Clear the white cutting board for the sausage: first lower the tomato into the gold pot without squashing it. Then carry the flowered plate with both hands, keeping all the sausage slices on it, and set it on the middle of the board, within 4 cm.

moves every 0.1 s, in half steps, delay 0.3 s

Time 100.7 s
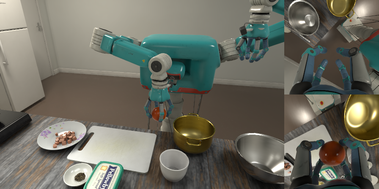C526 R527600408499600500502500400055t500467623i533500623m500535623r467500624e465532447 L607545423501600500403501522036t500525623i525500623m500476623r475500623e671513446

R586502505499528498500e578502495
R572502504499524498500
R562500504498520501500
R549500504500516500500
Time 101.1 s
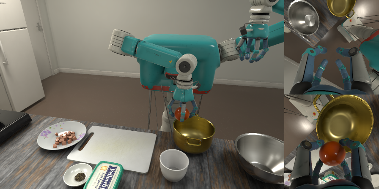C526 R547601409500600500479500402054t500467623i533500623m500535623r468500624e484533444 L607545423501600500403501522036t500525623i525500623m500476623r475500623e671513446

R527498502
R509496501
R501496502497500499500
hold
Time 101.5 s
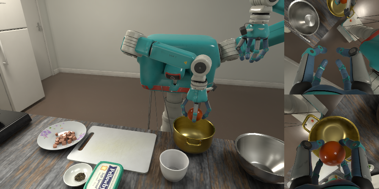C526 R556602409500600500470500405054t500467623i533500623m500535623r468500624e494535444 L607546423501600500403501522036t500525623i525500623m500476623r475500623e671513446

hold
hold
Re493524494
R501496502501500502500e492548490
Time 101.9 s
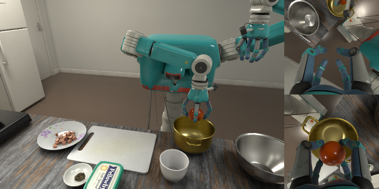C526 R556602409500600499470499405054t500467623i533500623m500535623r468500624e494535444 L607546423501600500403501522036t500525623i525500623m500476623r475500623e671513446

Re492560490 Le499502498
Re491564493
Re496562495 Le501496504
R501496502500500500500e502562499
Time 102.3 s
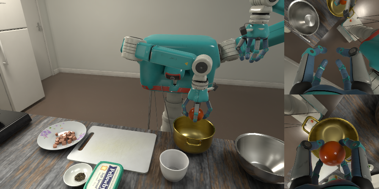C526 R556602409499600500470500405054t500467623i533500623m500535623r468500624e493543443 L607545423501600500403501522036t500525623i525500623m500476623r475500623e671514446

Re505558502
Re509560505
R500498500e516562509
Re520558512
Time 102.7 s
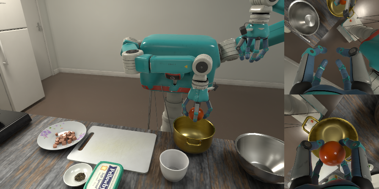C526 R556602409500600500470500405054t500467623i533500623m500535623r468500624e493556442 L607546423501600500403501522036t500525623i525500623m500476623r475500623e671513446

hold
hold
R498496501
hold
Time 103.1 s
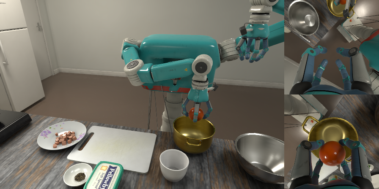C526 R556602409500600500469500405054t500467623i533500623m500535623r468500624e496567444 L607546423501600500403501522036t500525623i525500623m500476623r475500623e671513446

hold
R498520494e494502500
R497546488499502498500e492512501
R496566489e493526503
R499574496
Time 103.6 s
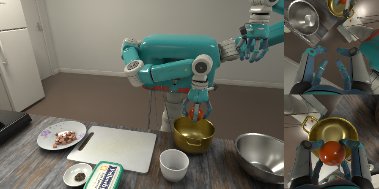C526 R556602409499600500470500405054t500467623i533500623m500535623r468500624e495567444 L607545423501600500403501522036t500525623i525500623m500476623r475500623e671513446

R500572500
R501564502
R501552502
R503542501
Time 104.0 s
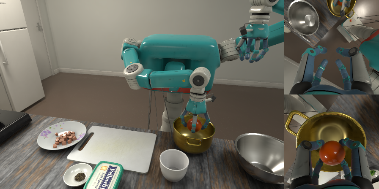C526 R555620407500600500469500405054t500467623i533500623m500535623r468500624e494574445 L607546423501600500403501522036t500525623i525500623m500476623r475500623e671513446

R501532502
R501522502
R500510500
R500500500
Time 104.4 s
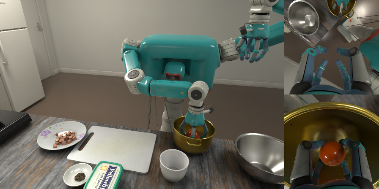C526 R555629407500600500469500405054t500467623i533500623m500535623r468500624e495579447 L607545423501600500403501522036t500525623i525500623m500476623r475500623e671513446

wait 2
Rt500505499i492500498m500491498r508500498
Rt500500499i498500499m500497499r502500499
Rt500495500i504500500m500503500r495500500
Rt500493500i506500500m500505500r493500500
Ri507500500m500505500r493500500
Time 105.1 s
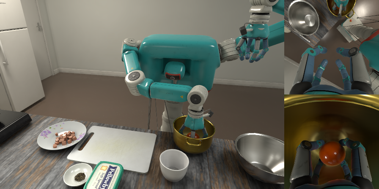C526 R555632407500600500469500405056t500466623i534500623m500535623r467500624e495580447 L607546423501600500403501522036t500525623i525500623m500476623r475500623e671513446

Ri505500500
Ri502500500m500502500r498500500
hold
hold
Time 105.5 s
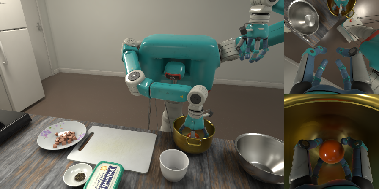C526 R555632407500600500469500405066t500460623i540500623m500540623r460500624e495580447 L607546423501600500403501522036t500525623i525500623m500476623r475500623e671513446

hold
R501484502
R501456502
R501428502
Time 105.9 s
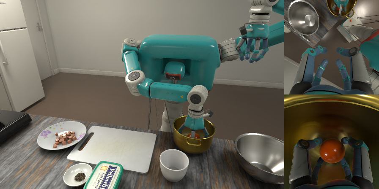C526 R555631407500600500469500405067t500460623i541500623m500540623r460500624e495580447 L607546423501600500403501522036t500525623i525500623m500476623r475500623e671513446

R501408502
R489400504497504499500
R468406511492516497500e447458486
R442430516486530492500e409466488 L488502503499502503500
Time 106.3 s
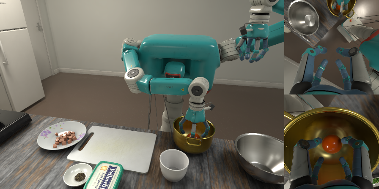C526 R555618407500600500469500405067t500460623i541500623m500540623r460500624e495574445 L607546423501600500403501522036t500525623i525500623m500476623r475500623e671513446

R423464522480540488500e382482499 L469512504498504507500
R413490526478546487500e378504513 L448522503499508513500
R410496527475548486500 L432530503498510518500
R408496528477550485500 L420538506499512520500
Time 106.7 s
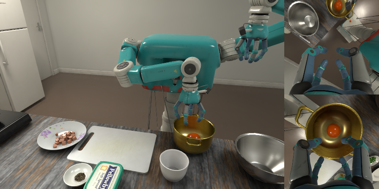C526 R541603410505599486446491416067t500460623i541500623m500540623r460500624e477567444 L602548423497600500403498524036t500525623i525500623m500476623r475500623e670513445

R405496527482550481500 L410542505498514522500
R402496524485548478500 L405544505497516525500
R402498524487548477500 L403546506497516525500e461512462
R400498524487550477500 L402546507497516525500e456514459
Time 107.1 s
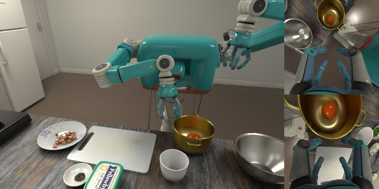C526 R521603415509594467418488444067t500460623i541500623m500540623r460500624e453573451 L584557423482598500407483534036t500525623i525500623m500476623r475500623e664514438

R400498524488548475500 L401544505497514525500e453520456
R401498526489548472500 L401546505495514526500e448524456
R401500526491546471500e426534607 L403546506495514526500e445528459
R401500526490546469500e432530617 L403546506494514524500
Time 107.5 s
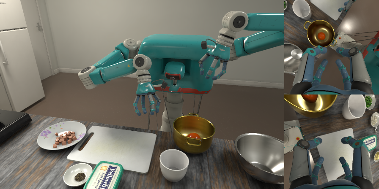C526 R501603420511589455404499474067t500460623i541500623m500540623r460500624e432580468 L564566424467594500415470543036t500525623i525500623m500476623r475500623e654518429

R401500526489546468500e438516626 L403546504492514524500
R400502529491544467500 L401546505492512524500
R402508530491542467500e466520638 L403546504491512525500
R403514532492542464500e490542639 L402546502491512525500
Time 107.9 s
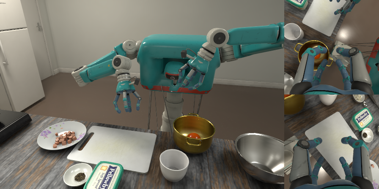C526 R480603425514582444403522508067t500460623i541500623m500540623r460500624e417585493 L542577425450587501427458554036t500525623i525500623m500476623r475500623e641524420

R402520534492542464500e509550636 L403546504491512525500
R402522536490544469500e528558626 L405546503492510523500
R403522538489548477500e558582608 L406546502491508521500
R404522540487550484500e575588591 L410542501492506518500
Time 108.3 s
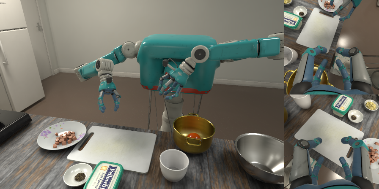C526 R458606432515574435419547535067t500460623i541500623m500540623r460500624e413592523 L520587426436576501441449563036t500525623i525500623m500476623r475500623e625534414

R409524542486548492500e586586571 L416540501494506513500
R421528540488538503500e589578551 L427534501495504510500
R428532537490528513500e575552548 L436530502495502510500
R439532530494518517500 L444526500497502508500
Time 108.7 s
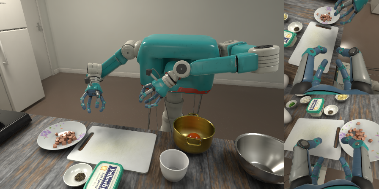C526 R438611440500566425442561554067t500460623i541500623m500540623r460500624e428609544 L500597427427568502452446569036t500525623i525500623m500476623r475500623e609546413

R450528526495512519500 L451522500496502506500
R464520518496506517500 L464516501
R486508508498502507500 L486506501499500503500
hold
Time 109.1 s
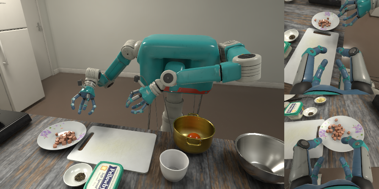C526 R422619448480559422444558559067t500460623i541500623m500540623r460500624e440616554 L486604427423563502457445572036t500525623i525500623m500476623r475500623e598553415

hold
hold
R499508498t500508500i492500500m500491500r509500500
R496520495t500512500i488500500m500488500r512500500
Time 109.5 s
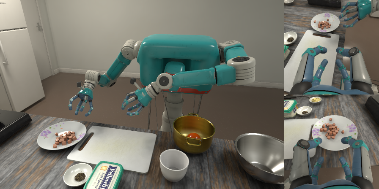C526 R421619448479559422443557559067t500460623i541500623m500540623r460500624e441616555 L485605427422563502458445572036t500525623i525500623m500476623r475500623e596555415

R494524491500498500500t500512500i488500500m500488500r513500500
R494524491t500503500i497500499m500497499r503500499
R494526491t500505499i492500498m500492498r508500498
R495526493t500503500i496500500m500496500r504500500
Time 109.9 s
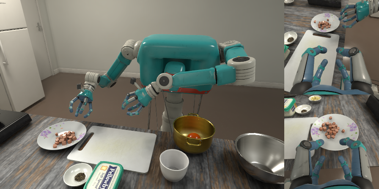C526 R421623447479559422443557559048t500470623i531500623m500531623r469500624e443617555 L485605427422563502457445572036t500525623i525500623m500476623r475500623e596555415

R495526493t500504500
R496524495t500501500i500500501m500500501r501500500
R496518491t500505499i494500498m500493498r507500498
R495510487t500501500i498500499m500497499r503500499e494500490
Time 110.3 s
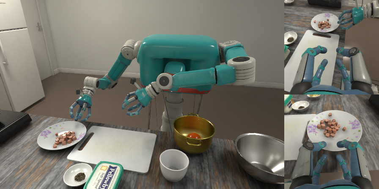C526 R419629445479559422442557559038t500474623i526500623m500526623r475500623e444619554 L485605427422563502457445572036t500525623i525500623m500476623r475500623e596555415

R494504485t500504499i493500498m500493498r507500498
R494500485t500499501i501500501m500502501r497500501
R495500487m500503501
R496498491t500498501
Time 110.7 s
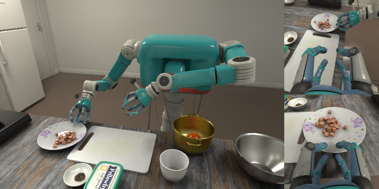C526 R418633442479559422442557559030t500477622i522500622m500521622r480500622e444620552 L485605427422563502457445572036t500525623i525500623m500476623r475500623e596555415

Ri502500501
hold
hold
R500498500t500505500i495500500m500496500r504500500
